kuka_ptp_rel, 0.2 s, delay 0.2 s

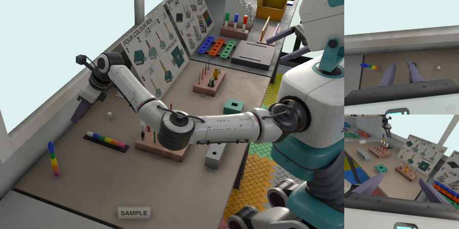R joints 15 51 19 115 -71 83 -42, 440 -246 184, 39 83 -40, 92 -39 10, 128. L joints 112 72 -101 73 -105 78 37, 555 624 146, 40 30 -86, 59 -81 -1, 40. Torso joints 200. Base. Camera -415 1012 930, 61 -50 -61, -61 -79 4

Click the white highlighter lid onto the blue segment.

R: PTP_REL {A1 0.28, A2 0.16, A3 -0.07, A4 0.01, A5 0.12, A6 0.02, A7 0.24}
L: PTP_REL {A1 0.66, A2 -3.45, A3 -4.98, A4 1.00, A5 2.00, A6 -3.70, A7 1.37}
SET_torso({t1 -1.7})
